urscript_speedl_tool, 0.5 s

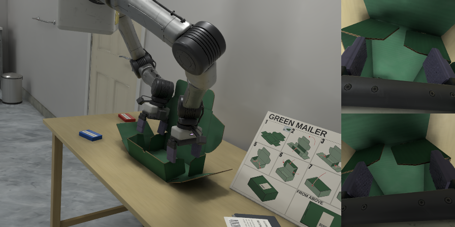R 97 448 1091, 2 100 1, -81 2 -59, 94. L -28 444 1306, -16 98 -11, 79 19 58, 93. Base. Camera 542, 3 27 96, 99 -11 0

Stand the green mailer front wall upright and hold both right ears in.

speedl(in_tool([-0.007, -0.045, 0.011, -0.04, 0.00, 0.00]), a=5) # right
rq_move(1) # right
speedl(in_tool([0.000, 0.000, 0.000, 0.00, 0.00, 0.00]), a=5) # left
rq_move(1) # left
set_base([0.000, 0.000, 0.000])
